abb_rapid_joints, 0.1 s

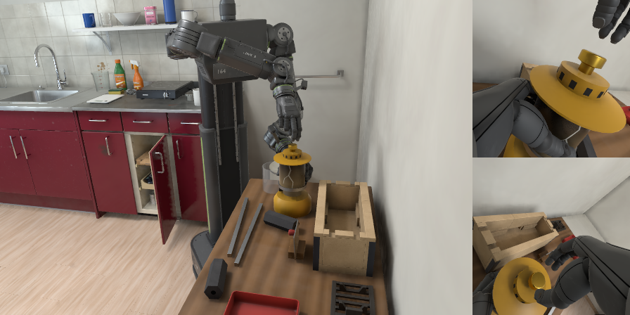R joints 100 10 -116 85 63 -67 98, 591 5 252, 0 0 -100, 98 -19 0, 37, tips 13 15 104, 20 64 105, 5 65 105, -9 34 55, -18 32 50. L joints 14 4 -40 85 137 46 -46, 588 7 121, 68 -57 -47, -65 -76 -1, 75, tips 13 4 105, 18 -84 105, 4 -83 105, -10 -81 102, -24 -79 90. Torso joints 816. Base. Camera 1563 -506 624, -88 30 -37, 34 94 -5
T_ROB_R: MoveAbsJ [100.4,9.5,-116.3,85.3,62.8,-66.7,98.2], vmax, fine, tool0;
T_ROB_R: g_MoveTo 37.2;
T_ROB_R: Set_thumb [12.7,14.5,104.0];
T_ROB_R: Set_index [20.1,64.2,105.2];
T_ROB_R: Set_middle [5.3,64.5,105.3];
T_ROB_R: Set_ring [-8.6,34.2,55.4];
T_ROB_R: Set_little [-18.2,32.5,49.9];
T_ROB_L: MoveAbsJ [14.4,4.4,-39.6,85.1,137.2,45.6,-46.4], vmax, fine, tool0;
T_ROB_L: g_MoveTo 74.8;
T_ROB_L: Set_thumb [13.1,4.0,104.5];
T_ROB_L: Set_index [18.5,-83.7,105.4];
T_ROB_L: Set_middle [4.0,-83.0,105.4];
T_ROB_L: Set_ring [-9.7,-80.5,102.3];
T_ROB_L: Set_little [-23.6,-79.2,89.8];
Set_torso [815.6];
Set_base [0.0,0.0,0.0];

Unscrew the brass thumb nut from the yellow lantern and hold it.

T_ROB_R: MoveAbsJ [99.3,6.3,-115.7,81.3,64.9,-73.1,105.3], vmax, fine, tool0;
T_ROB_R: g_MoveTo 37.5;
T_ROB_R: Set_thumb [12.8,14.3,104.0];
T_ROB_R: Set_index [20.1,64.2,105.1];
T_ROB_R: Set_middle [5.3,64.9,105.1];
T_ROB_R: Set_ring [-8.6,34.2,55.6];
T_ROB_R: Set_little [-17.7,32.6,49.5];
T_ROB_L: MoveAbsJ [14.4,4.3,-39.6,84.6,137.1,45.4,-46.2], vmax, fine, tool0;
T_ROB_L: g_MoveTo 59.6;
T_ROB_L: Set_thumb [9.3,-12.9,105.7];
T_ROB_L: Set_index [17.3,-74.1,107.1];
T_ROB_L: Set_middle [3.5,-77.9,105.5];
T_ROB_L: Set_ring [-10.4,-77.3,102.0];
Set_base [0.0,0.2,0.0];
